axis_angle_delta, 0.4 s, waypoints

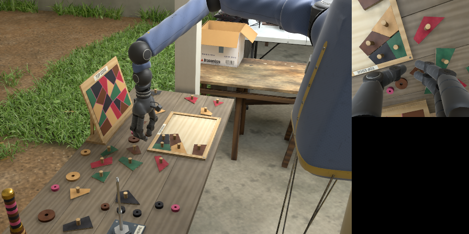R 728 -297 85, -1 -1 -100, 45 89 -1, 19, tips 0 -21 176, 15 20 178, -15 20 178. Base. Camera 358 1130 966, 15 -87 -48, -99 -17 0

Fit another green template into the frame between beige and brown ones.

position: 15.9 2.2 0.2; rotation: 0.02 -0.24 -0.97 2.4; gripper: 1.9; thumb: 0.0 0.0 0.0; index: 0.0 0.0 0.0; middle: 0.0 0.0 0.0
